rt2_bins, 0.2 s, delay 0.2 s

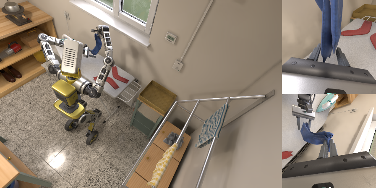R 528 110 1263, 31 64 -70, 31 63 71, 7. L 505 154 998, 63 -64 -44, -78 -55 -31, 49. Base. Camera -514 -780 2195, 58 16 -80, 48 -86 18

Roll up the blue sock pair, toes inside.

0 128 132 122 128 128 128 238 128 128 128 128 128 128 142 128 128 128
